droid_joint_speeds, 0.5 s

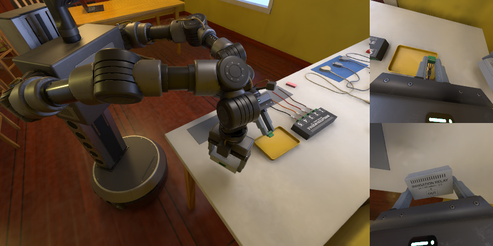R joints 113 -1 -138 44 -72 51 -119, 679 -178 74, -1 1 -100, 95 -31 -1, 90. L joints 100 7 -108 58 -30 2 -70, 795 -23 83, 61 -51 -61, -65 -76 -2, 19. Torso joints 544. Camera 680 -495 556, -26 64 -72, 94 33 -5

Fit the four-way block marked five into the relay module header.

[0.06, 0.13, 0.25, 0.16, -0.07, -0.18, 0.73, 0.27, 0.06, 0.14, 0.07, 0.62, -0.02, -0.48, 0.19, 1.00, 0.000]
